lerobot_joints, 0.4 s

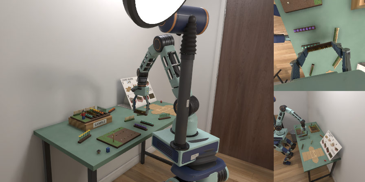R joints -22 23 -27 110 14 49 51, 481 -3 102, 2 0 -100, 89 46 1, 99. Torso joints 288. Base. Camera -677 740 554, 83 -51 -22, -51 -86 3
{"j1.pos": -22.3, "j2.pos": 22.9, "j3.pos": -27.3, "j4.pos": 110.4, "j5.pos": 13.7, "j6.pos": 48.9, "j7.pos": 50.8, "grip.pos": 71, "t1.pos": 287.9, "forward.pos": 0.0, "left.pos": 0.0, "turn_left.pos": 0.0}

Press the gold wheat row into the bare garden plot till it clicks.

{"j1.pos": -35.0, "j2.pos": 15.3, "j3.pos": -26.4, "j4.pos": 118.6, "j5.pos": 9.2, "j6.pos": 47.7, "j7.pos": 67.2, "grip.pos": 64, "t1.pos": 287.8, "forward.pos": 0.0, "left.pos": 0.0, "turn_left.pos": 0.0}
